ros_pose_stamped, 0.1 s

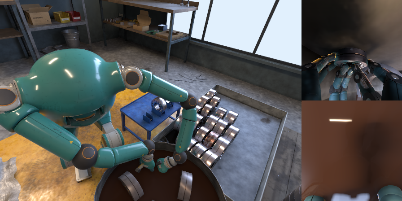R 359 230 224, 1 0 -100, -93 -37 -1, 4, tips 0 -10 144, 12 11 147, -12 11 147. L 361 236 209, -31 -63 -71, 90 -44 -1, 72, tips 0 43 145, 12 -45 146, -12 -46 147. Base. Camera 773 -31 1114, -68 42 -60, 50 87 5
right_pose: {position: {x: 0.3593, y: 0.2301, z: 0.2242}, orientation: {x: -0.827, y: 0.563, z: -0.005, w: 0.005}}
right_gripper: {position: 0.0042}
right_thumb: {thumb_x: 0.0000, thumb_y: -0.0102, thumb_z: 0.1443}
right_index: {index_x: 0.0115, index_y: 0.0113, index_z: 0.1470}
right_middle: {middle_x: -0.0115, middle_y: 0.0109, middle_z: 0.1466}
left_pose: {position: {x: 0.3605, y: 0.2361, z: 0.2088}, orientation: {x: 0.783, y: 0.492, z: -0.325, w: 0.200}}
left_gripper: {position: 0.0717}
left_thumb: {thumb_x: 0.0000, thumb_y: 0.0433, thumb_z: 0.1452}
left_index: {index_x: 0.0115, index_y: -0.0447, index_z: 0.1464}
left_middle: {middle_x: -0.0115, middle_y: -0.0463, middle_z: 0.1469}
base: {forward: 0.0000, left: 0.0000, turn_left: 0.000}

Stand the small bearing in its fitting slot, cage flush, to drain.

right_pose: {position: {x: 0.3581, y: 0.2276, z: 0.2152}, orientation: {x: -0.657, y: 0.754, z: 0.003, w: 0.003}}
right_gripper: {position: 0.0488}
right_thumb: {thumb_x: 0.0000, thumb_y: -0.0369, thumb_z: 0.1510}
right_index: {index_x: 0.0115, index_y: 0.0258, index_z: 0.1506}
right_middle: {middle_x: -0.0115, middle_y: 0.0320, middle_z: 0.1508}
left_pose: {position: {x: 0.3616, y: 0.2366, z: 0.2095}, orientation: {x: 0.781, y: 0.491, z: -0.328, w: 0.203}}
left_gripper: {position: 0.0572}
left_thumb: {thumb_x: 0.0000, thumb_y: -0.0031, thumb_z: 0.1293}
left_index: {index_x: 0.0115, index_y: -0.0054, index_z: 0.1376}
left_middle: {middle_x: -0.0115, middle_y: -0.0066, middle_z: 0.1376}
base: {forward: -0.0001, left: 0.0000, turn_left: 0.000}
